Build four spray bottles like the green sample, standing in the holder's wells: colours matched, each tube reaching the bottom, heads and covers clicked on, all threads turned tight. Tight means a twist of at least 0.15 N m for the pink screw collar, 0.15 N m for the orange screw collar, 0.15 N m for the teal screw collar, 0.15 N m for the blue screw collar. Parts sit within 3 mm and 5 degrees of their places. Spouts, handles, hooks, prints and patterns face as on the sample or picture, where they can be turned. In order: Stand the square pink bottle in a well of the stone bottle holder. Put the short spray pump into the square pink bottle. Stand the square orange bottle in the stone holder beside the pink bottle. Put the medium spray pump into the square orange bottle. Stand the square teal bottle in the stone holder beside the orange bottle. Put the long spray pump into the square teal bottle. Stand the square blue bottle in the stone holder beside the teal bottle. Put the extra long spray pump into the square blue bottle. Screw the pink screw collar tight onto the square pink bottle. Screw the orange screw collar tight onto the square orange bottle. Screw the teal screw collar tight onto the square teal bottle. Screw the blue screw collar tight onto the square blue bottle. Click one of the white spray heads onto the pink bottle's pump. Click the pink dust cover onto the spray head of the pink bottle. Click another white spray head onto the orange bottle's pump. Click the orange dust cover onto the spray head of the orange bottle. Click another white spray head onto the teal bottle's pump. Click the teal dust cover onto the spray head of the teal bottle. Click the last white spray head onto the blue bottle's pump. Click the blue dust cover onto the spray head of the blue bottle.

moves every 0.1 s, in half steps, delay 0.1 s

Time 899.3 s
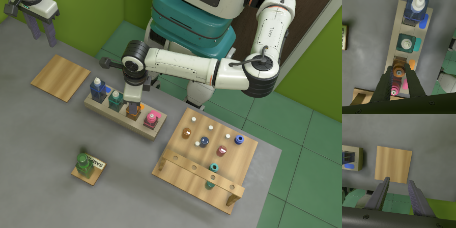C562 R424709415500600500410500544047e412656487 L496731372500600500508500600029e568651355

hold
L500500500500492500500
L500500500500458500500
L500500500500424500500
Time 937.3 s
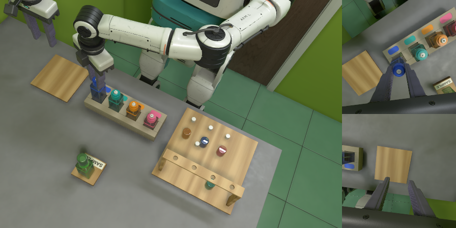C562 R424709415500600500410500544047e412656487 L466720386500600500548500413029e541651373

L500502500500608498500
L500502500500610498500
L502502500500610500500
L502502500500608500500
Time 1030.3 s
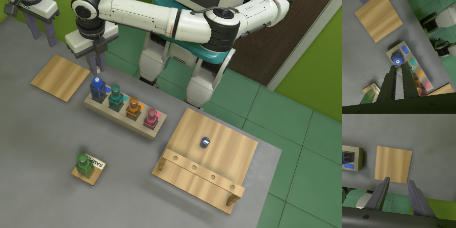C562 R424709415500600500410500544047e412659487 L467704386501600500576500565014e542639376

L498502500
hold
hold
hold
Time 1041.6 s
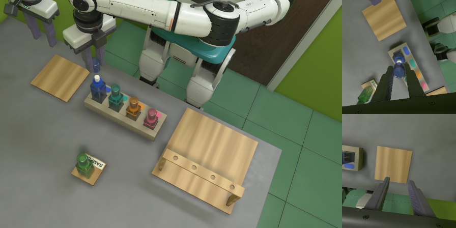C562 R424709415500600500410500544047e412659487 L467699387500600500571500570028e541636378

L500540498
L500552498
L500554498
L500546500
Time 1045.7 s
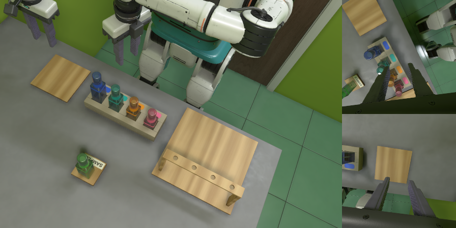C562 R424709415500600500410500544047e412659487 L490697396500600499571501570056e559629367

hold
hold
hold
hold
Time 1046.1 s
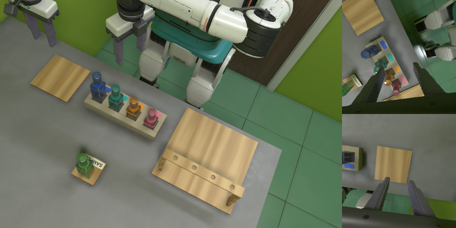C562 R424709415500600500410500544047e412659487 L491697397500600500571500570071e560629367

hold
hold
hold
hold
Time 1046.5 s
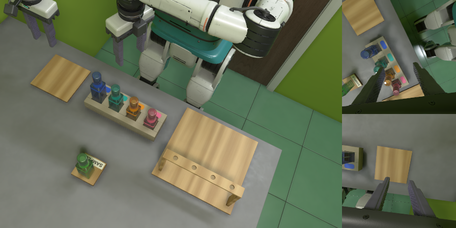C562 R424709415500600500410500544047e412659487 L491697397500600500571500570071e560629367

hold
hold
hold
hold
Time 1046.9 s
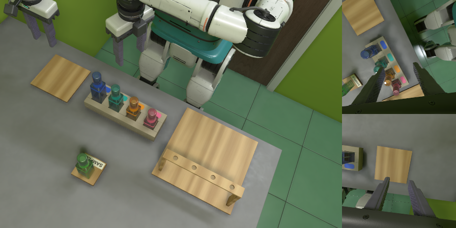C562 R424709415500600500410500544047e412659487 L491697397500600500571500570071e560629367

done
